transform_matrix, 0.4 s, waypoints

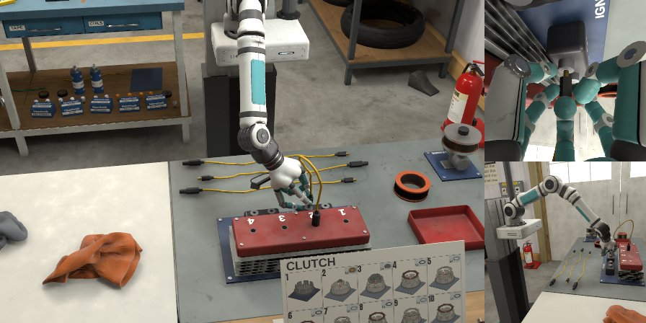R 725 85 103, 19 59 -79, -42 77 48, 30, tips 0 -31 146, 26 -8 108, 10 14 151, 12 -17 93, -15 -4 149. Base. Camera 1893 -266 1164, -79 11 -61, 14 99 0
matrix: -0.888 -0.421 0.186 0.725 -0.243 0.772 0.587 0.085 -0.391 0.476 -0.788 0.103; gripper: 0.030; thumb: 0.000 -0.031 0.146; index: 0.026 -0.008 0.108; middle: 0.010 0.014 0.151; ring: 0.012 -0.017 0.093; little: -0.015 -0.004 0.149
base: 0.000 0.000 0.000

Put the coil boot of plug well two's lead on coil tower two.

matrix: -0.888 -0.421 0.185 0.724 -0.245 0.773 0.586 0.084 -0.389 0.475 -0.789 0.095; gripper: 0.028; middle: 0.008 0.011 0.150; little: -0.013 -0.003 0.148
